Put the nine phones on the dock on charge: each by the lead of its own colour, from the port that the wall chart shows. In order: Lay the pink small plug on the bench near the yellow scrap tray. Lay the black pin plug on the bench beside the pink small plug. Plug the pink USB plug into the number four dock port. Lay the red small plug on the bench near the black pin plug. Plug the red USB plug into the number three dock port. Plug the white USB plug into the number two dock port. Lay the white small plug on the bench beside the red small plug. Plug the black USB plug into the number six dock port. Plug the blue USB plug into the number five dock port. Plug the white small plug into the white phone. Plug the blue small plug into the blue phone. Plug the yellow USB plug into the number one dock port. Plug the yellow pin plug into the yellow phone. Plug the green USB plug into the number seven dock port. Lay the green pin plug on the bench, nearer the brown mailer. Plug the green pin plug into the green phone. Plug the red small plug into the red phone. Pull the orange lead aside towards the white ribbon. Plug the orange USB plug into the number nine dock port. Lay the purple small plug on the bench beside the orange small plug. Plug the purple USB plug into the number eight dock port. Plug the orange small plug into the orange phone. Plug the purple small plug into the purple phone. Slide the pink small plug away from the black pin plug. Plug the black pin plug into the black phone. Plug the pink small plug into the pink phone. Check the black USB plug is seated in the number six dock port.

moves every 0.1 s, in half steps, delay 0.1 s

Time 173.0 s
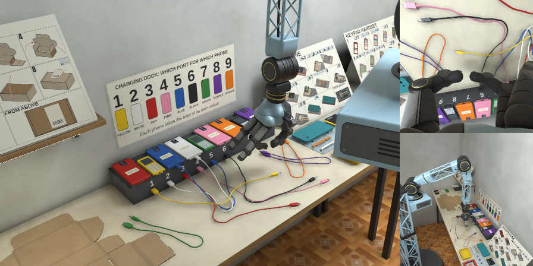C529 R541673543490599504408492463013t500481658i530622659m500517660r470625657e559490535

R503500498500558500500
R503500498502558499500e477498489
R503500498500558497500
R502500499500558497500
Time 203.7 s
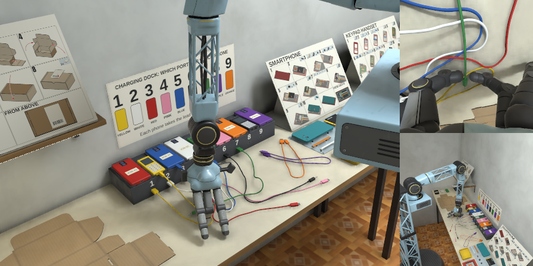C529 R483701500491599492530495405012t500482658i530625657m500516659r470624658e506518508

R502496499
R503488500m500501502
R512486504
R522490507m500500499
R524498510
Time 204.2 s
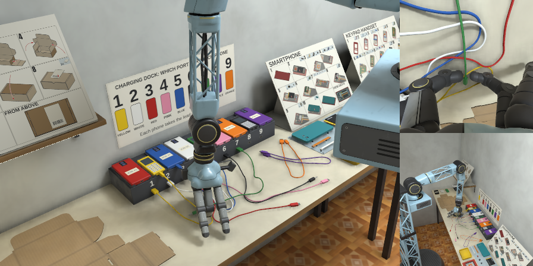C529 R485699500491599492530495405012t500482658i530625657m500517661r470624658e507516508

R521502509
R513504505
hold
R500502500
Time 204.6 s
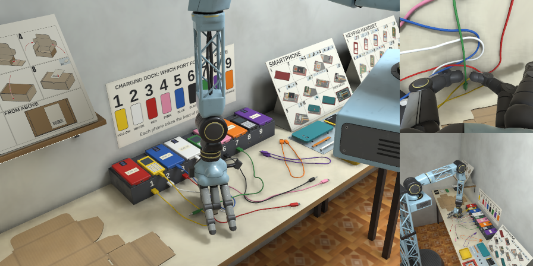C529 R489699502491599492530495405012t500482658i530625657m500517660r470624658e508516509

hold
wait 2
Rt500504499m500497500
Rt500505499m500495500
hold
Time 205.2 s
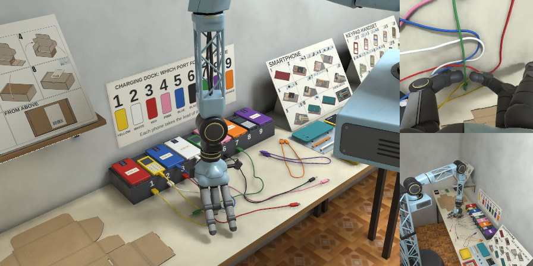C529 R489700502491599492530495405009t500483658i530625657m500515660r470624658e508516509

Rt500504500m500495500
Rt500503500m500495500
Rt500503500m500495500
Rt500504500m500495500
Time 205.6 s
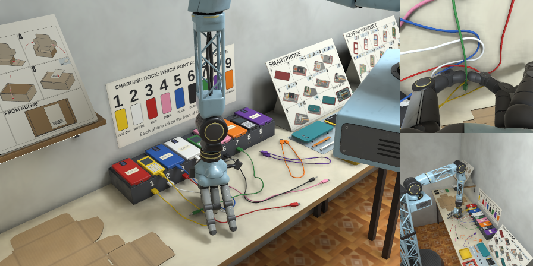C529 R489700502491599492530495405000t500487658i530625657m500511661r470624658e508516509

Rt500505499m500494499
Rt500502499m500497498
Rt500504497i500496503m500493496r500498501
Rt500506496i500493506m500490494r500494505
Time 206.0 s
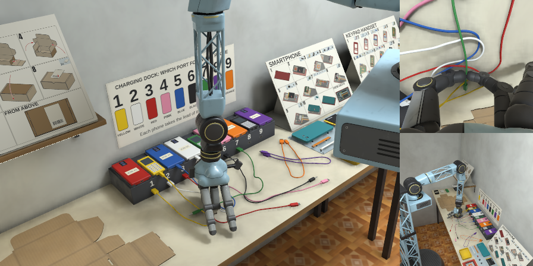C529 R489700502491599492530495405000t500488659i530625657m500510662r470624658e508516509

Ri500493506r500491507
R501484502497500500500i500492506r500492506
R504458502494502499500i500492506r500495504
R510440507492504499500i500492506r500498501
